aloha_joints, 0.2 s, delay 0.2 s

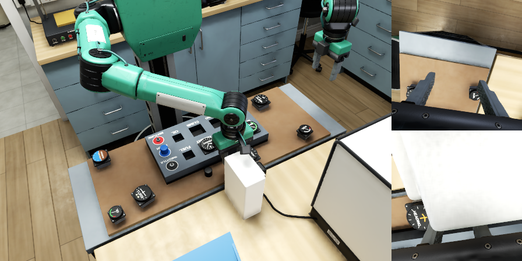R joints 97 11 -109 66 -76 77 -127, 703 -29 70, -1 0 -100, 0 -100 0, 40. L joints 118 55 -118 93 -74 85 -57, 613 379 193, -1 0 -100, 100 0 -1, 72. Torso joints 623. Base. Camera 1215 -342 810, -65 26 -71, 44 90 -7
[2.060, 0.956, -2.053, 1.624, -1.296, 1.488, -0.986, 0.65, 1.686, 0.187, -1.902, 1.153, -1.333, 1.338, -2.220, 0.36, 0.623, 0.000, 0.000, 0.000]

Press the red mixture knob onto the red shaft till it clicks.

[2.061, 0.957, -2.053, 1.624, -1.297, 1.488, -0.986, 0.65, 1.633, 0.180, -1.919, 1.134, -1.364, 1.294, -2.225, 0.36, 0.623, 0.000, 0.000, 0.000]
